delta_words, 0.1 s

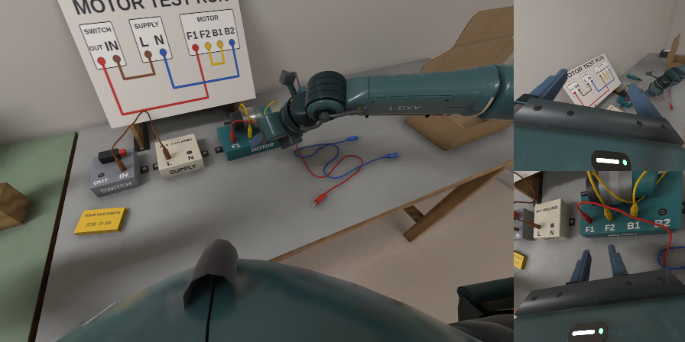R 11 350 404, -48 79 39, 80 21 56, 32. L -301 -14 205, 36 7 93, 83 43 -35, 110. Base. Head -9 49. Camera 445, 0 75 66, 100 0 0

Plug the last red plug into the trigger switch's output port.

R right 17 up 4 near 13 tipnear 8 cw 7 open 1 L right 0 B500500500
